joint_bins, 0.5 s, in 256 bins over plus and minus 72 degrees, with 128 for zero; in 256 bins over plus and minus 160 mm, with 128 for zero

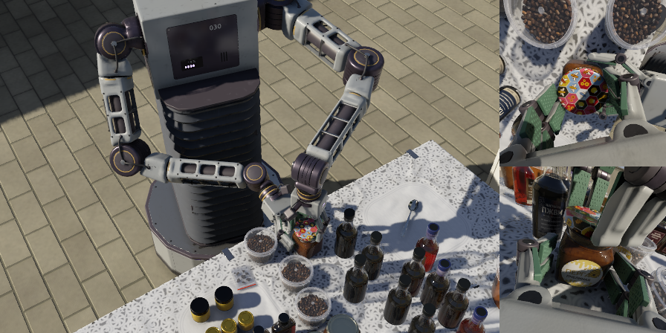R joints 29 10 -64 89 142 47 72, 644 125 33, 93 30 -23, 31 -95 0, 82. L joints 82 29 -87 77 -97 88 2, 659 131 97, 0 1 -100, -71 -70 -1, 71. Torso joints 266. Camera 1561 -265 1419, -65 17 -74, 29 95 -4

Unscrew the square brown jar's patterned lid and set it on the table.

121 138 127 151 130 139 122 188 130 142 130 142 130 131 128 140 129
